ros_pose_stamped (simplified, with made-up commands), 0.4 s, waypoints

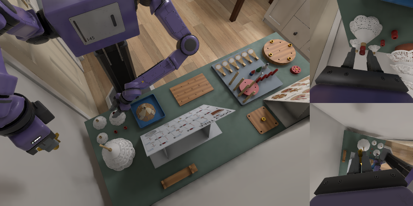R 601 -205 588, 9 -17 -98, -88 -47 0, 10. L 363 -119 83, 4 -70 -71, 100 5 0, 36. Camera 768 14 973, -38 10 -92, 39 92 -6
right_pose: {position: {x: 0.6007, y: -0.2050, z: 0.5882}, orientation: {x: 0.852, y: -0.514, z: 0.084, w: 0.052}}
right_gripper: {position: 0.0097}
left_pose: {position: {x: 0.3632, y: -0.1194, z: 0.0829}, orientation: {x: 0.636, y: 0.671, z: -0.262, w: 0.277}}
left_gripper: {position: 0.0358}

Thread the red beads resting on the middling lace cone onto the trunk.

right_pose: {position: {x: 0.6006, y: -0.2047, z: 0.5883}, orientation: {x: 0.852, y: -0.514, z: 0.084, w: 0.052}}
right_gripper: {position: 0.0002}
left_pose: {position: {x: 0.3634, y: -0.1226, z: 0.0795}, orientation: {x: 0.636, y: 0.671, z: -0.262, w: 0.278}}
